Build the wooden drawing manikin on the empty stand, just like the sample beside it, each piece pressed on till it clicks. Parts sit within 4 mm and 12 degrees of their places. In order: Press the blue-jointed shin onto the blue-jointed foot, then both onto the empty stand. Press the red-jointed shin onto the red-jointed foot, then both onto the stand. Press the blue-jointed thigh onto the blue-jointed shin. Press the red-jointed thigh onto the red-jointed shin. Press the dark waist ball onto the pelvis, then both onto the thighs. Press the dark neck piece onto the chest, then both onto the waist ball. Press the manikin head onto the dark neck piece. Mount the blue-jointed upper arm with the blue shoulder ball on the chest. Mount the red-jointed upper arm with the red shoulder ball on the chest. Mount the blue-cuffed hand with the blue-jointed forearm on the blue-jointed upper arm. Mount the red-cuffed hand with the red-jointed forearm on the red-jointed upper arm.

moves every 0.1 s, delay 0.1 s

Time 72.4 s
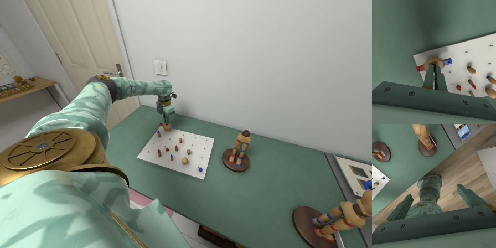C541 R582548249499600501566501425110e608509181 L473626404500600500566500425005e434547347 E548540

L538468478500502500500
L546471474499502500500
L549471472499502500500e515488505
L551470471499503500500e519485505
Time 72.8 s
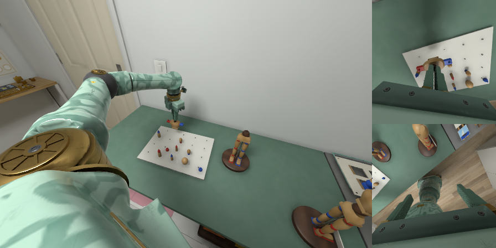C540 R582548249499600501566501425110e608508182 L489612394500600500564501424005e434543348 E548540

L549470471
L550471471500502500500
L551470471500502499500
L550470471499503499500
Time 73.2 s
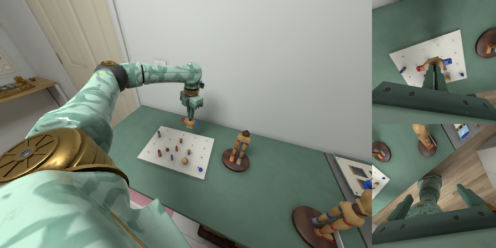C540 R582548249499600501566501425110e608509182 L510600382499600501562501421005e444538350 E548540

L549471472
L550471472500502500500
L550471471500502500500
L549471471500503500500
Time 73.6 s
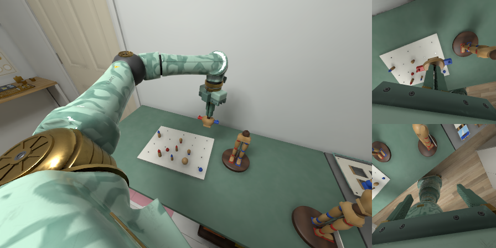C540 R582548249499600501566501425110e608509182 L527589372500600500560500420005e459531351 E548540

L550470471
L550470471500502499500e546478488
L548471472500503499500
L545474474
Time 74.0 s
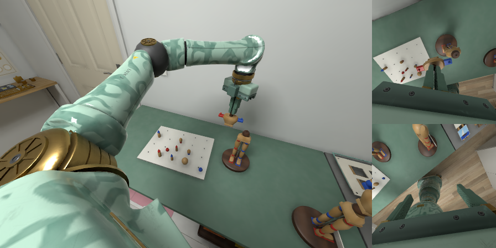C540 R582548249499600501566501425110e608508182 L550575358500600500557500418005e477523347 E548540

L536482479500502500500
L526492484
L514502491
L505508498
